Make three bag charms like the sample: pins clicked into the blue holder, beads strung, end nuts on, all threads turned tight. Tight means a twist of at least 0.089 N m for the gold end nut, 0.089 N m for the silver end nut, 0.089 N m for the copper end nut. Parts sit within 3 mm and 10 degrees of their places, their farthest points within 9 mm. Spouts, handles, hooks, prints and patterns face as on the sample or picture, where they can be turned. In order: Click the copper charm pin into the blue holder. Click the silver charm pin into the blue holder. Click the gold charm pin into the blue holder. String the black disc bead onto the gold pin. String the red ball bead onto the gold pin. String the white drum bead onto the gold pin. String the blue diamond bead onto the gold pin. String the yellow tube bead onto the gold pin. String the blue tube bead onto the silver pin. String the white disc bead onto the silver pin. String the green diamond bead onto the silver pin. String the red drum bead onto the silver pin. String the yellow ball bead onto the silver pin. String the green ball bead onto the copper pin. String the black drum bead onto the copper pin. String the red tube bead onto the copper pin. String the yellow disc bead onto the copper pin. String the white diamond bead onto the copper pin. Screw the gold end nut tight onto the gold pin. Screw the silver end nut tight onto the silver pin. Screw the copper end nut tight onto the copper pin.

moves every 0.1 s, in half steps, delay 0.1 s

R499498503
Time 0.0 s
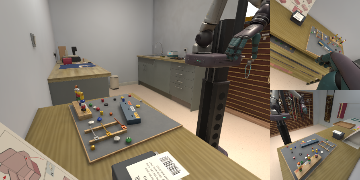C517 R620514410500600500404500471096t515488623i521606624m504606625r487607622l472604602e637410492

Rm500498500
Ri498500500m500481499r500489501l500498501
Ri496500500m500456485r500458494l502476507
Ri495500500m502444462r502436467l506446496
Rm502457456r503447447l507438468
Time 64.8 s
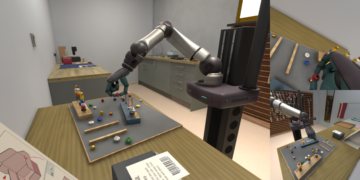C517 R482555405502599490404499471006t518531606i518561608m506545565r490542558l478541552e548477493

R570472461499468498500e508500514
R551494472499476498500
R528506484499486498500
hold
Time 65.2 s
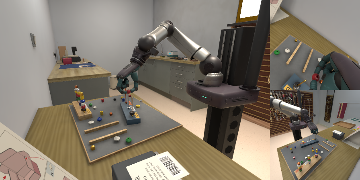C517 R493550398505599491411500454006t518531606i518561608m506545565r490542558l478541552e551476496

hold
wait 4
R502500503
hold
hold
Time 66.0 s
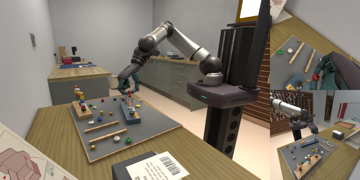C517 R494551397505599491412500452006t518531606i518561608m506545565r490542558l478541552e550477496

hold
R510502494
R517504490
R517506490
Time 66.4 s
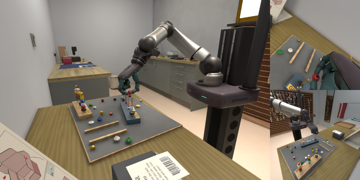C517 R495551397506599490412500452006t518531606i518561608m506545565r490542558l478541552e550477496

R512506493
R506506499
R504508500
R503512501
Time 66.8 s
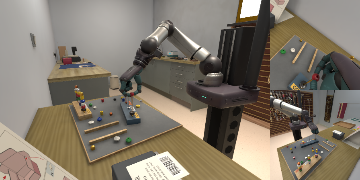C517 R497552396505599491412500452006t518531606i518561608m506545565r490542558l478541552e550476495

R503516501
R501530502
R501542502e484514495
R501552502e480518493
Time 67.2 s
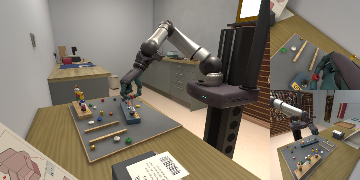C517 R497556396505599491412500452006t518531606i518561608m506545565r490542558l478541552e550476494

R500554500e477520492
R502556499e478520489
R502552499e479520491
R503540501e483518494
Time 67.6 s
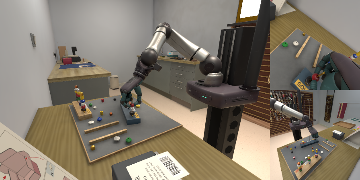C517 R496566396506599491412500452006t518531606i518561608m506545565r490542558l478541552e546480493

R501526502
hold
hold
hold
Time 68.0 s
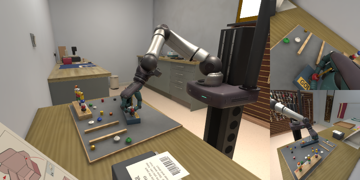C517 R496571396505599491412500452006t518531606i518561608m506545565r490542558l478541552e544482492

Rt500501499i501496498
R500492500i500499500
R503466501t500499500i500501500
R503436501t500496501i500503500
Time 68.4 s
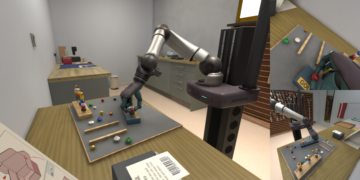C517 R496570396505599491412500452007t518531606i518562609m506545565r490542558l478541552e544482492

R504404503501502502500t499494500i499505499e537464509
R497388506501508502500t499490501i499510499m500499504r500500502l501498502e540462510
R473398522500522500500t499495500i499507500m500499507l501498503
R446426539500534500500m500499507r500499506l501498503
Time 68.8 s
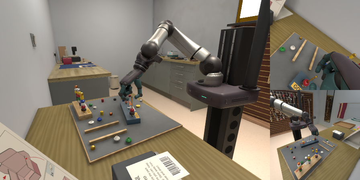C517 R496554397504599491411500455018t517523607i517569608m506544567r490542559l479540553e550476494

R420474554500544500500t500501499m500500505l500500505
R406512562500546500500m500500503r500499505l500500504e488504484
R403540564500546500500m500500502r500500502e472518483
R404552565500546500500r500500502l500500502e464526481
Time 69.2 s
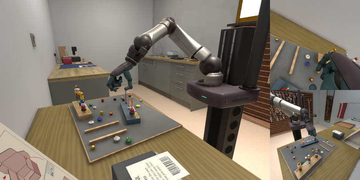C517 R482550406502599490402500479019t517523606i517571608m506543573r490540565l479539558e552472492

R405558564500548500500m500500501e460528477
R404560563501548502500e458534473
R406560562501548502500e454540471
R406560562501546502500e452546472
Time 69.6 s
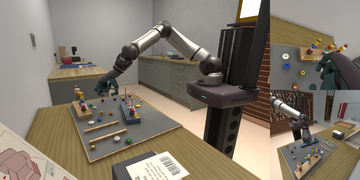C517 R467559415500599489400501504019t517523606i517571608m506543574r490541566l478539560e545478489

R411560559501544502500e451550470
R418562555501542502500e453552469
R440558540501536502500e460548470
R462550526501528502500
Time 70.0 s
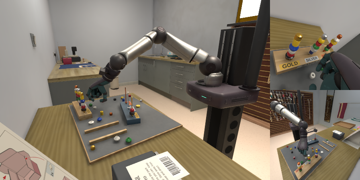C517 R449571427497599490406500533019t517523606i517571608m506543574r490541566l478539560e537486484

R484532512
R496516505500508500500
hold
hold
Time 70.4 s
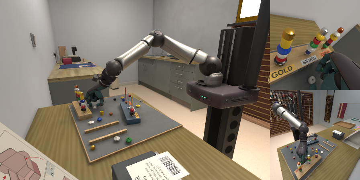C517 R445577429496599490409500543019t517523606i517571608m506543574r490541566l478539560e533491481

hold
R502512499t500505500i500494499
R502524499
R502528499
R503520501i500495500
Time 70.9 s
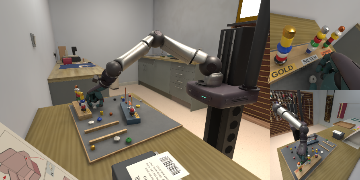C517 R445579429496599491410500543014t517526606i517567608m506543574r490541566l478539560e533492480

R503510501t500501500i500495500
Rt500501500
Rt500503500i500495500
Rt500504500i500495500
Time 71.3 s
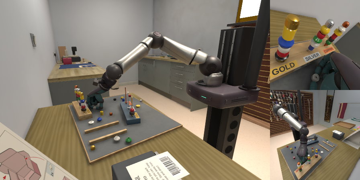C517 R445582429496599491410500543009t517529606i518562608m506543574r490541566l478539560e532493480

Rt501504500i501495500
Rt500500499i500499499
Rt501503498i501497498m500500498r500500498l501500498
Rm500500497r500500497
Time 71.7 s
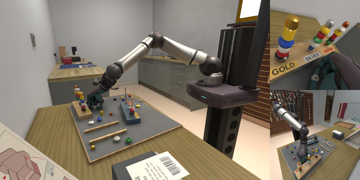C517 R445582429496599491410500543006t517530607i518559608m506543574r490541566l478539560e532493480

Rt501504498i501496498m500500497l501500497
R501494502t500503499m500500497r500500497l501500497
R503476501501496502500m500500497r500500497
R507452496501492502500m500500497l500500498e514480513
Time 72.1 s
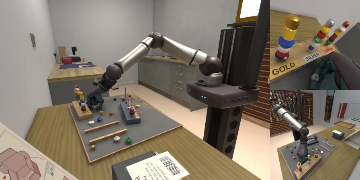C517 R445582429496599491410500543004t518532606i519560608m506543571r490541563l479539557e532493480

R529434482500480500500m500500497r500500497l500500498
R553430468500466500500
R576436455500458500500m500500497r500501498l500501498
R585444448500454500500e544454533
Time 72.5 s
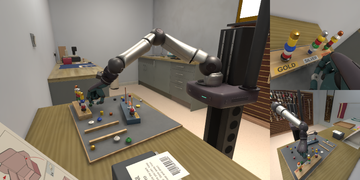C517 R449572426496599490406500533004t518532606i519560608m506544567r490540560l479539554e536487483

R591448445499454498500e540462530
R591450445499452498500m500501499r499501499l500501499e540466530
R592450444500452500500e538470527
R591450442500452500500
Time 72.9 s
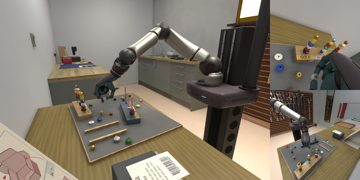C517 R464563417499599490400500505004t518532606i519560608m506544565r490541559l479540553e544479488

R591450442500454500500
R592452444499454498500
R591454445499454498500e522492522
R587462447499456498500e513502523
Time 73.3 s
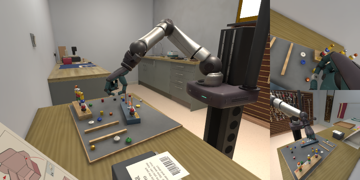C517 R480554407502600490403500477005t518532606i519560608m506544565r490542558l478541552e550474492

R571482455499462498500e501510518
R551502469499470498500e495514512
R530508483e493514508
hold
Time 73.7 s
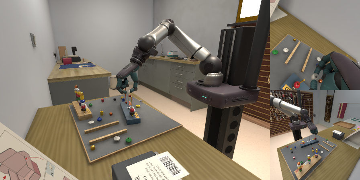C517 R493550398505599491411500455005t518532606i519560608m506544565r490542558l478541552e552475495

hold
R501500502
hold
R502500499
R507502496
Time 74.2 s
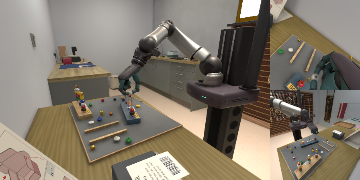C517 R495551398505599491412500452005t518532606i519560608m506544565r490542558l478541552e551476495

R509506492
R510506494
R507506496
R505508497
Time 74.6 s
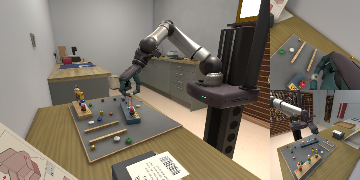C517 R496552397505599491412500452005t518532606i519560608m506544565r490542558l478541552e551475495

R503510498
R503512501
R501516502
R501530502
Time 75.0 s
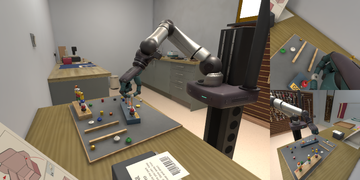C517 R496554396505599491412500452005t518532606i519560608m506544565r490542558l478541552e550475494

R501544502e483514494
R503554501e480518493
R503556501e477518492
R502544499
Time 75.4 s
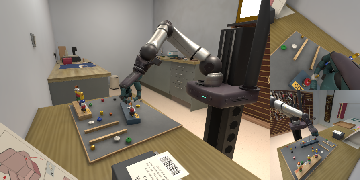C517 R496561396506599491412501452005t518532606i519560608m506544565r490542558l478541552e548477493

R500528500
hold
hold
hold
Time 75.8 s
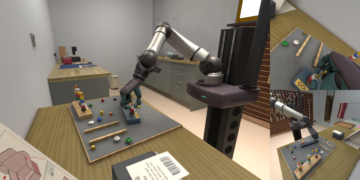C517 R496567396505599491412500452005t518532606i519560608m506544565r490542558l478541552e546479492

R503498501t499501499
R503492501t500501500i500499500
R503470501t500499500i500501500
R501442502t501496501i500503500
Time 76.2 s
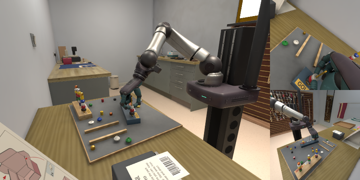C517 R496566396506599491412500452005t517532607i518560608m506544565r490542558l478541552e546479492

R492414502501506502500t500494501i500505500e529472507
R480404502501514502500t499488499i498513499m500499504r500500502l500498502e527472499
R445434501500526500500t498492499i498510499m500500506r500500504l501497503e503484477
R414478498500536500500t499495499m500500506r500499504l500499505e477500458
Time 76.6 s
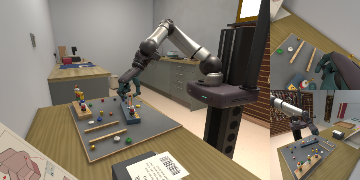C517 R494553396504600491410500457018t517523607i518569608m506544567r490542559l478540553e550475493

R392520499500542500500m500500506e454518443
R389542498500544500500r500500502l500501503e444530437
R394558500498544501500r500500502e443538436
R402570500499544503500r500500502l501500502e442546434
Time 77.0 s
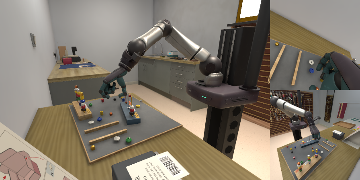C517 R475555396503599490402501480022t517521606i517573607m506544574r490541563l478539558e544476484

R418582500501542502500t500501500r500500502e446550436
R436588501501538502500e451550441
R462580501501532502500r500499501e463542450
R480566502501524502500r500499501e475532464
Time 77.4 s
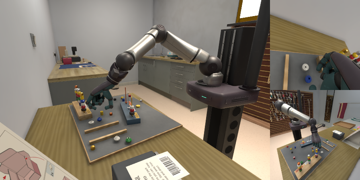C517 R461570396500599489400501504022t517521606i517573607m506544574r490541565l479539559e535485473

R494538501501514502500e486520478
hold
hold
hold
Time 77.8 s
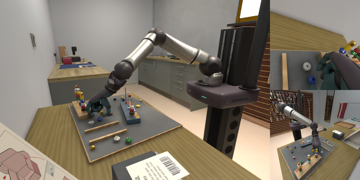C517 R459576396499599490401500513022t517522606i517573607m506544574r490540566l479539559e531489469

R503516501t501505500i501495500
R501530502
R501532502
R501522502t500502500i500496501
R503508501498502501500i500496501
